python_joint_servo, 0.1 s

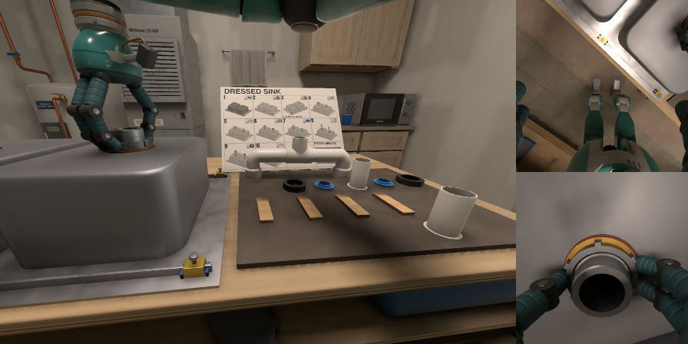R joints 100 48 -70 79 -85 94 114, 546 -131 148, 0 1 -100, -49 87 1, 55, tips 0 -37 145, 12 35 146, -12 36 146. L joints 122 46 -66 77 -68 111 -25, 468 71 349, 0 0 -100, 0 -100 0, 126, tips 0 75 145, 12 -74 147, -12 -74 147. Torso joints 466. Base. Head -46 20. Camera 172 -67 196, 65 -67 -34, -72 -70 0
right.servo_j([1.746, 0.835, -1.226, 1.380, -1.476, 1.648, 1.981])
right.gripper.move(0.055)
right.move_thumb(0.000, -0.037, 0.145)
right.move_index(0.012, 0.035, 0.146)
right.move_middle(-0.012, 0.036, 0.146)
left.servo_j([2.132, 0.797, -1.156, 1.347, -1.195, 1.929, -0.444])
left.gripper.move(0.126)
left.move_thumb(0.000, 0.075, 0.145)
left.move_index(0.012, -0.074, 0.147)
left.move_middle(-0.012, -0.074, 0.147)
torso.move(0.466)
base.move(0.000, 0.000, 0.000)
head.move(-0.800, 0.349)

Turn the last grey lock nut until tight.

right.servo_j([1.751, 0.831, -1.232, 1.376, -1.474, 1.644, 2.218])
right.gripper.move(0.041)
right.move_thumb(0.000, -0.015, 0.140)
right.move_index(0.012, 0.019, 0.143)
right.move_middle(-0.012, 0.017, 0.143)
left.servo_j([2.131, 0.798, -1.156, 1.346, -1.195, 1.929, -0.445])
